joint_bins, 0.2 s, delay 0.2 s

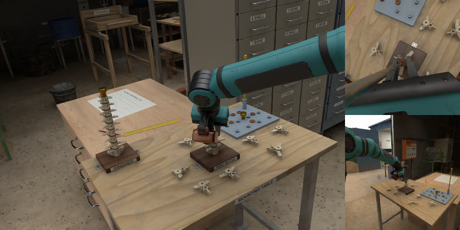R joints -9 16 94 -30 64 -90, 841 16 108, 20 -43 -88, -93 -36 -4, 22. Camera 338 740 605, 62 -66 -43, -76 -65 -10

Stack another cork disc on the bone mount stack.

128 128 128 128 128 128 41
